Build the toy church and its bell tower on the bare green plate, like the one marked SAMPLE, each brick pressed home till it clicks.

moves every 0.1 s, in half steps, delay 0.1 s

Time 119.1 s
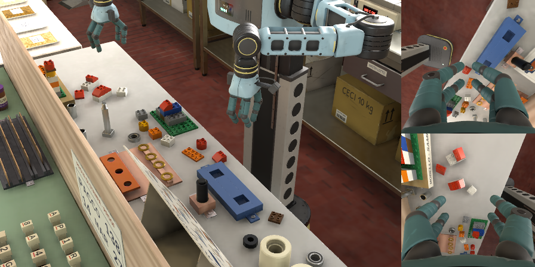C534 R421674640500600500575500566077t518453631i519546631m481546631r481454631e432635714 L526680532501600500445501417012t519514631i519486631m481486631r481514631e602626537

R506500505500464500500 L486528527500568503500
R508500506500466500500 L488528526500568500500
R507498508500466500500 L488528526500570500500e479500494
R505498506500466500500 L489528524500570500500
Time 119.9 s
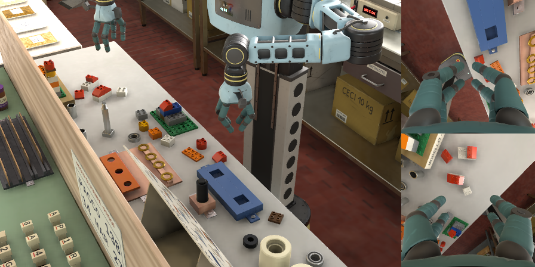C534 R423674642500600500536500593077t518453631i519546631m481546631r481454631e433634717 L520691541500600500400500495012t519514631i519486631m481486631r481514631e596628535

R502498507500466500500 L491530515500568500500
R502498507500466500500 L491530515500568503500
R502500507500464500500 L492530514500568503500e482506496
R502500507500464500500 L492530514500568500500e484502495
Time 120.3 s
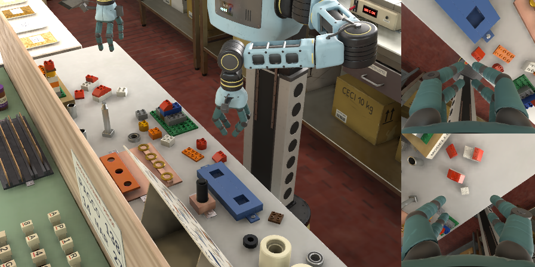C534 R423674643500600500514500599077t518453631i519546631m481546631r481454631e434634718 L518697544500600500407500538012t519514631i519486631m481486631r481514631e593630534

R502498507500464500500 L491532511500568500500e481502495
R502498507500466500500 L491532508500568500500
R502498507500466500500 L494530505500562503500
R502500507500466500500 L496528505500552503500
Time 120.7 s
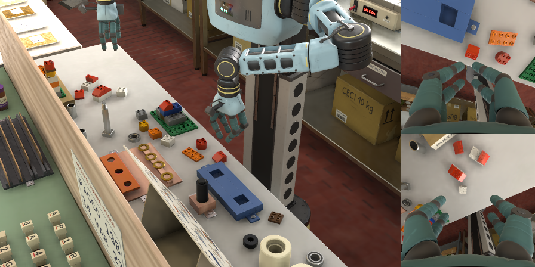C534 R423674644500600500492500600077t518453631i519546631m481546631r481454631e434634719 L516703545501600500432500573012t519514631i519486631m481486631r481514631e590631533

R502500507500470500500 L499524502499538502500
R502500504500478500500 L500520503500524500500
R500498503500488500500 L502512501500512500500
R502498501
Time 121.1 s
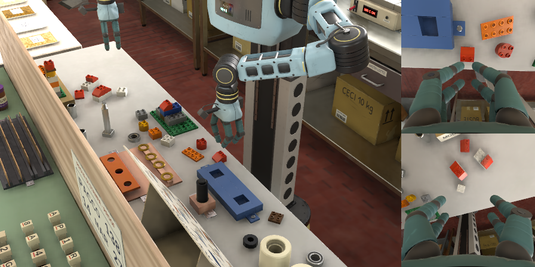C534 R423674645500600500475500597077t518453631i519546631m481546631r481454631e434633719 L516707546500600500449500586012t519514631i519486631m481486631r481514631e589632533

hold
L502498501
hold
hold
hold
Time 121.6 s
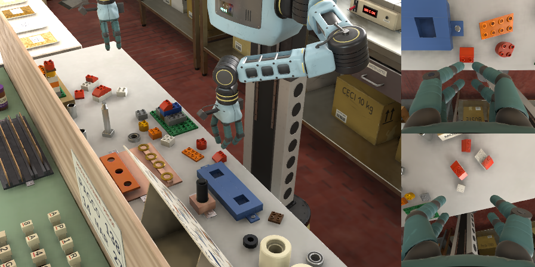C534 R423674645500600500474500596077t518453631i519546631m481546631r481454631e434633719 L516708546500600500451500587012t519514631i519486631m481486631r481514631e589632533

hold
R503500500 L503500500
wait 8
L502502497
L502508494500502500500
L504520495
L503528500
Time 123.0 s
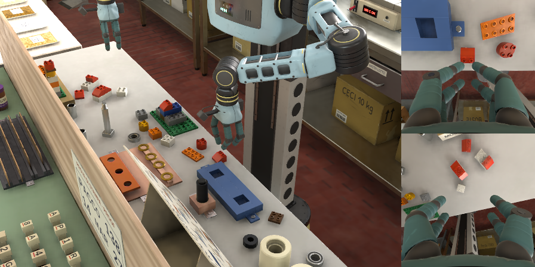C534 R423674645500600500474500596077t518453631i519546631m481546631r481454631e434633719 L516709545500600500451500587012t519514631i519486631m481486631r481514631e589633533

L502528501
L502522501
L503514500
L502508501
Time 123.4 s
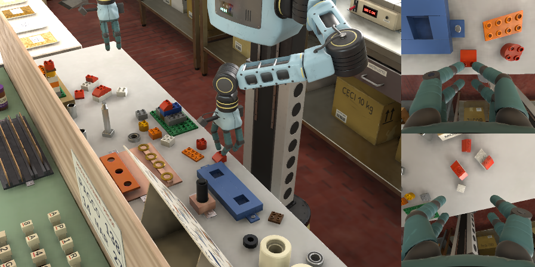C534 R423674645500600500474500596077t518453631i519546631m481546631r481454631e434633719 L516713545500600500452500588012t519514631i519486631m481486631r481514631e588634533

L499502507
L497502510
L494502518
L490502523
